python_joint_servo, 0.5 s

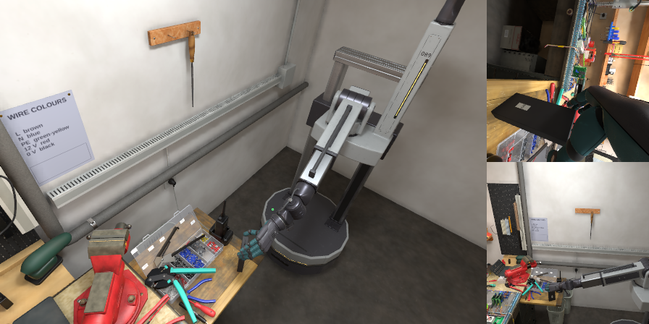R joints -6 73 135 -60 -24 1, 810 -21 147, 41 -71 -57, 87 50 0, 85, tips 15 -3 122, 22 97 121, 4 98 123, -12 98 120, -28 97 101. Torso joints 692. Camera 1303 225 1037, -64 -40 -66, -60 79 11
arm.servo_j([-0.099, 1.281, 0.135, -1.054, -0.417, 0.026])
arm.gripper.move(0.085)
arm.move_thumb(0.015, -0.003, 0.122)
arm.move_index(0.022, 0.097, 0.121)
arm.move_middle(0.004, 0.098, 0.123)
arm.move_ring(-0.012, 0.098, 0.120)
arm.move_little(-0.028, 0.097, 0.101)
torso.move(0.692)

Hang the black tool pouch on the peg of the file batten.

arm.servo_j([-0.104, 1.280, 0.134, -1.061, -0.421, 0.035])
arm.gripper.move(0.073)
arm.move_thumb(0.015, 0.004, 0.122)
arm.move_index(0.021, 0.089, 0.123)
arm.move_middle(0.004, 0.090, 0.123)
arm.move_ring(-0.012, 0.090, 0.120)
arm.move_little(-0.028, 0.091, 0.104)
